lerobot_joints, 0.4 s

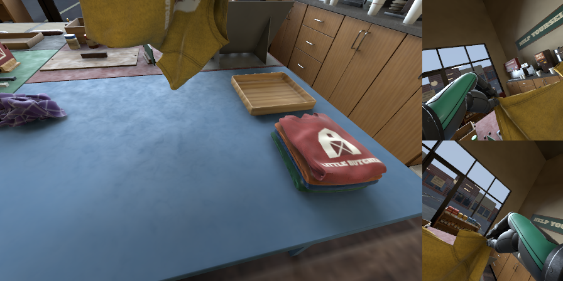R joints 131 21 -67 73 34 -73 56, 694 -75 541, 78 1 -63, 63 -10 77, 0, tips 14 40 125, 22 52 126, 4 51 126, -12 47 121, -28 49 109. L joints 133 20 -56 11 116 -60 -35, 756 229 521, 52 -61 -60, -61 23 -76, 0, tips 15 -40 125, 23 -51 126, 3 -50 125, -13 -47 122, -28 -48 110. Torso joints 141. Base. Head -6 30. Camera 205 -9 378, 70 -9 -71, -10 -99 3
{"right_j1.pos": 131.4, "right_j2.pos": 20.8, "right_j3.pos": -66.9, "right_j4.pos": 72.9, "right_j5.pos": 34.4, "right_j6.pos": -72.6, "right_j7.pos": 55.6, "right_grip.pos": 0, "right_thumb_x.pos": 14.5, "right_thumb_y.pos": 39.7, "right_thumb_z.pos": 125.2, "right_index_x.pos": 22.1, "right_index_y.pos": 52.1, "right_index_z.pos": 126.2, "right_middle_x.pos": 3.9, "right_middle_y.pos": 50.9, "right_middle_z.pos": 125.8, "right_ring_x.pos": -12.3, "right_ring_y.pos": 47.3, "right_ring_z.pos": 121.5, "right_little_x.pos": -27.7, "right_little_y.pos": 49.0, "right_little_z.pos": 108.7, "left_j1.pos": 133.0, "left_j2.pos": 19.9, "left_j3.pos": -55.6, "left_j4.pos": 10.8, "left_j5.pos": 115.9, "left_j6.pos": -59.8, "left_j7.pos": -35.2, "left_grip.pos": 0, "left_thumb_x.pos": 15.0, "left_thumb_y.pos": -39.7, "left_thumb_z.pos": 125.0, "left_index_x.pos": 23.0, "left_index_y.pos": -50.9, "left_index_z.pos": 125.9, "left_middle_x.pos": 3.3, "left_middle_y.pos": -49.9, "left_middle_z.pos": 125.2, "left_ring_x.pos": -12.7, "left_ring_y.pos": -46.8, "left_ring_z.pos": 121.7, "left_little_x.pos": -27.5, "left_little_y.pos": -48.5, "left_little_z.pos": 109.6, "t1.pos": 140.7, "forward.pos": 0.0, "left.pos": 0.0, "turn_left.pos": 0.0, "pan.pos": -6.0, "tilt.pos": 29.9}

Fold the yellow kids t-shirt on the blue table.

{"right_j1.pos": 131.0, "right_j2.pos": 20.9, "right_j3.pos": -67.0, "right_j4.pos": 72.4, "right_j5.pos": 34.2, "right_j6.pos": -71.7, "right_j7.pos": 55.5, "right_grip.pos": 0, "right_thumb_x.pos": 16.8, "right_thumb_y.pos": 60.7, "right_thumb_z.pos": 117.0, "right_index_x.pos": 20.0, "right_index_y.pos": 39.2, "right_index_z.pos": 121.2, "right_middle_x.pos": 4.5, "right_middle_y.pos": 46.1, "right_middle_z.pos": 123.6, "right_ring_x.pos": -12.3, "right_ring_y.pos": 47.2, "right_ring_z.pos": 121.5, "right_little_x.pos": -27.7, "right_little_y.pos": 49.3, "right_little_z.pos": 109.2, "left_j1.pos": 132.2, "left_j2.pos": 21.1, "left_j3.pos": -60.0, "left_j4.pos": 13.8, "left_j5.pos": 119.5, "left_j6.pos": -57.1, "left_j7.pos": -34.1, "left_grip.pos": 0, "left_thumb_x.pos": 16.8, "left_thumb_y.pos": -59.7, "left_thumb_z.pos": 117.6, "left_index_x.pos": 20.1, "left_index_y.pos": -38.8, "left_index_z.pos": 121.4, "left_middle_x.pos": 4.1, "left_middle_y.pos": -44.4, "left_middle_z.pos": 122.5, "left_ring_x.pos": -12.6, "left_ring_y.pos": -47.2, "left_ring_z.pos": 121.6, "left_little_x.pos": -27.4, "left_little_y.pos": -49.2, "left_little_z.pos": 109.5, "t1.pos": 140.3, "forward.pos": 0.0, "left.pos": -0.1, "turn_left.pos": 0.0, "pan.pos": -6.0, "tilt.pos": 29.9}
